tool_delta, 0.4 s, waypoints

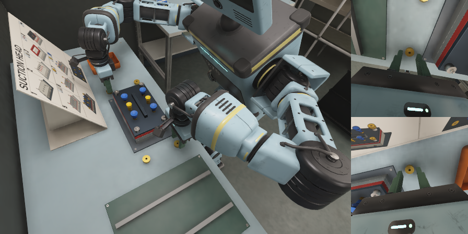R -247 552 571, 0 100 0, -50 0 87, 36. L 42 552 328, 1 100 0, -50 1 86, 36. Base. Camera 589, 5 79 61, 100 -6 0

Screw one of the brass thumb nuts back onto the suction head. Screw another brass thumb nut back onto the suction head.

R499500523500500500500 L502501522500500500500 B500500500
